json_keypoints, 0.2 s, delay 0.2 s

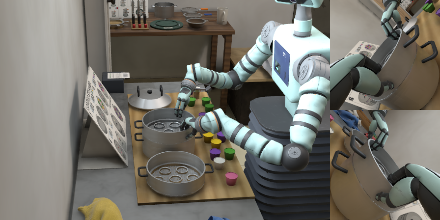R 479 -46 124, 24 26 -93, 46 82 35, 0, tips 13 33 104, 18 44 104, 3 43 106. L 473 132 122, 26 -26 -93, -50 78 -36, 0, tips 13 -36 103, 18 -46 105, 4 -47 105. Base. Camera 704 1670 999, -8 -89 -44, -100 9 1
{"right": {"points": [449.5, -77.1, 236.0, 474.1, -54.1, 120.4, 483.3, -37.7, 127.4], "thumb": [12.7, 33.4, 103.7], "index": [18.2, 43.5, 104.5], "middle": [3.2, 43.4, 105.8]}, "left": {"points": [442.8, 163.4, 233.4, 468.4, 139.7, 118.1, 478.5, 124.0, 125.4], "thumb": [13.4, -35.9, 103.4], "index": [17.7, -45.8, 104.9], "middle": [4.0, -46.7, 104.6]}, "base": [0.0, 0.0, 0.000]}

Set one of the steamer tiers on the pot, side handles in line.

{"right": {"points": [450.1, -75.8, 236.6, 474.0, -52.7, 120.9, 483.2, -35.8, 128.0], "thumb": [12.8, 32.3, 103.7], "index": [18.4, 45.8, 104.8], "middle": [2.4, 45.5, 106.2]}, "left": {"points": [441.3, 164.0, 233.8, 467.1, 141.0, 118.4, 477.9, 124.9, 125.9], "thumb": [13.3, -34.8, 103.5], "index": [17.5, -48.1, 105.2], "middle": [3.9, -48.9, 105.1]}}
